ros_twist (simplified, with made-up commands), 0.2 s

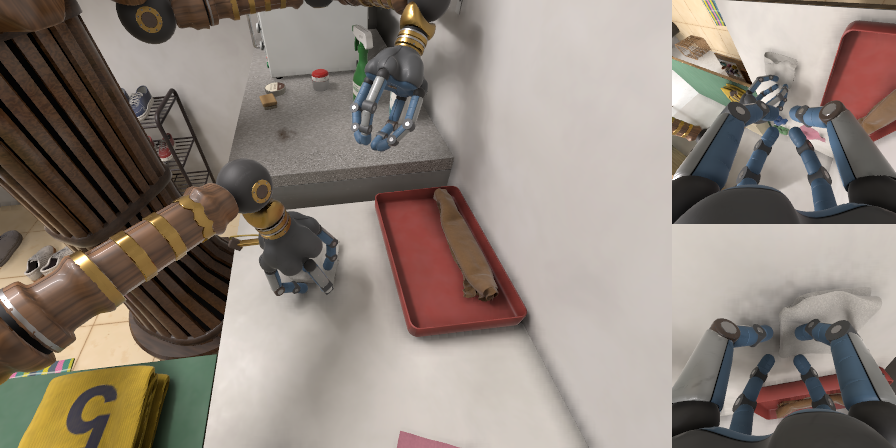R 637 -118 851, 23 15 -96, 50 83 25, 50, tips 0 -35 179, 35 0 179, 0 35 179, -34 0 179. L 697 112 1057, -20 -64 -74, 23 71 -67, 29, tips 0 24 179, 24 0 179, 0 -24 179, -24 0 179. Base. Camera 834 -444 1419, -26 62 -74, 94 33 -5

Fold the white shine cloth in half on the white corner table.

right_twist: {linear: {x: 0.000, y: 0.000, z: -0.023}, angular: {x: 0.00, y: 0.00, z: 0.00}}
right_gripper: {position: 0.050}
right_thumb: {thumb_x: 0.000, thumb_y: 0.000, thumb_z: 0.000}
right_index: {index_x: 0.000, index_y: 0.000, index_z: 0.000}
right_middle: {middle_x: 0.000, middle_y: 0.000, middle_z: 0.000}
right_ring: {ring_x: 0.000, ring_y: 0.000, ring_z: 0.000}
left_twist: {linear: {x: 0.001, y: 0.002, z: 0.004}, angular: {x: 0.00, y: 0.01, z: 0.03}}
left_gripper: {position: 0.029}
left_thumb: {thumb_x: 0.000, thumb_y: 0.000, thumb_z: 0.000}
left_index: {index_x: 0.000, index_y: 0.000, index_z: 0.000}
left_middle: {middle_x: 0.000, middle_y: 0.000, middle_z: 0.000}
left_ring: {ring_x: 0.000, ring_y: 0.000, ring_z: 0.000}
cmd_vel: {linear: {x: 0.000, y: 0.000}, angular: {z: 0.00}}
